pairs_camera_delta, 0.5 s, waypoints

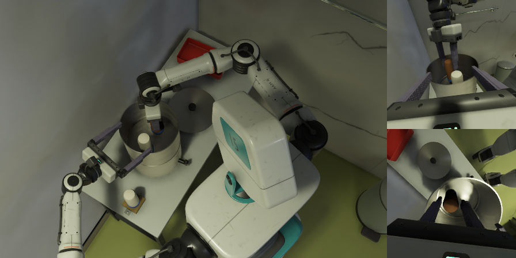R -134 -37 1571, 0 38 93, 14 92 -37, 60. L -204 33 1497, 64 -54 55, 74 62 -25, 128. Base. Camera 1696, -1 -38 -93

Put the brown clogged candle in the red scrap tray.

R: position x=-1 y=-1 z=+1 rotation rx=+0.1 ry=+0.1 rz=+0.0 grip=-55 | L: position x=+0 y=+5 z=+14 rotation rx=-1.5 ry=-1.1 rz=+0.4 grip=+1 | base forward=+0 left=+0 turn_left=+0.0
